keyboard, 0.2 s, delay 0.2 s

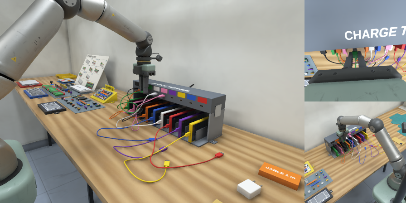R -38 197 882, 0 100 0, 65 0 -76, 15. Base. Camera 344, 0 28 96, 100 -1 0

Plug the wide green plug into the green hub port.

> d2 w1 x7
